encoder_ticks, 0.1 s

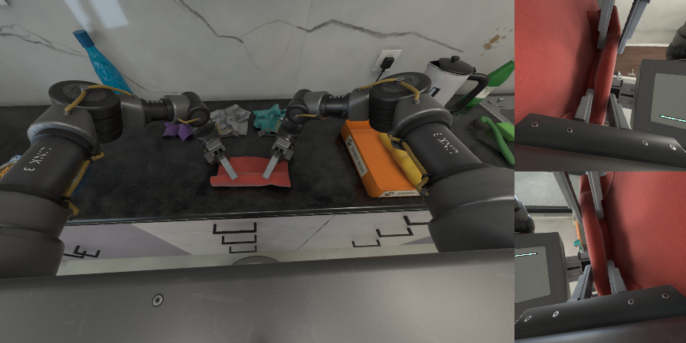R joints 87 15 -114 75 -54 74 90, 420 -49 44, -80 50 -32, 37 0 -93, 26. L joints 87 15 -115 73 -56 75 87, 423 56 45, -80 -50 -32, -37 0 93, 26. Torso joints 684. Base. Head -3 56. Camera 121 -4 517, 56 -3 -83, -5 -100 0
3034,2218,746,2896,1436,2894,3075,26,3038,2215,738,2882,1408,2907,3037,26,684,0,0,2048,2013,2686

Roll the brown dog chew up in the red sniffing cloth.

3042,2211,739,2884,1435,2914,3073,23,3045,2205,726,2868,1405,2929,3038,22,684,0,0,2048,2013,2686
